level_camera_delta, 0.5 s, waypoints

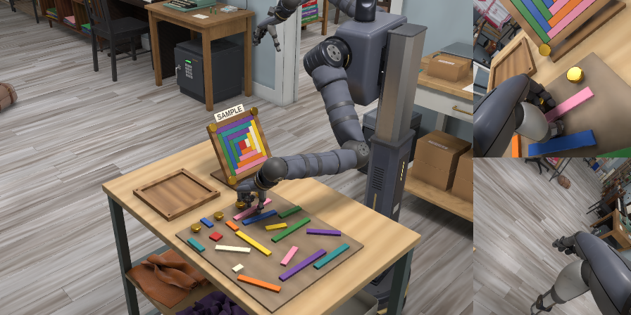R 107 651 1992, 0 100 0, -76 0 65, 96, tips 15 -12 123, 21 106 124, 4 106 125, -13 107 122, -28 104 102. L 37 968 1336, 0 100 0, 66 0 -75, 16, tips 15 -25 125, 15 -69 126, 6 -44 74, -10 -40 66, -22 -39 60. Base. Camera 992, -1 51 86, 100 2 0

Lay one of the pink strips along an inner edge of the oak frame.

R500500500 L500508500500500500501t500500500i500500500m500500500r500500500l501500500 B500500500
